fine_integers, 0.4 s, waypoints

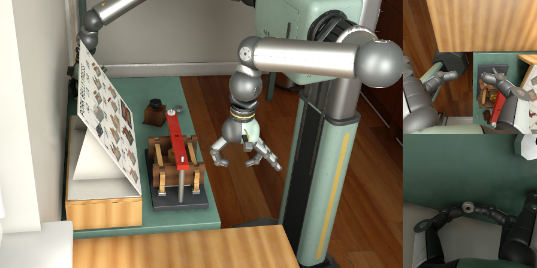R 618 -519 6, 21 5 -98, -23 97 0, 17, tips 0 -21 129, 23 101 131, 0 14 130, -23 100 132. L 413 306 223, 0 0 -100, 93 -36 0, 41, tips 0 30 129, 23 -102 129, 0 -29 131, -23 -100 131. Base. Camera 1033 1304 1078, -38 -74 -55, -91 42 6
61782,-51902,562,-3335,29071,322,1732,0,-2064,12913,2303,10072,13080,0,1438,13032,-2303,9994,13152,41279,30559,22251,-25852,-17802,35,4148,0,3033,12902,2303,-10216,12929,0,-2885,13105,-2303,-10006,13147,0,0,0

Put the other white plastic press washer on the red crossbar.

61776,-51899,856,-3335,29073,321,239,0,-1502,12618,2303,9351,13680,0,591,12632,-2303,9000,13948,41260,30628,22241,-25879,-17824,51,4153,0,3058,12908,2303,-10150,12995,0,-2894,13096,-2303,-10167,12986,14,-44,-2
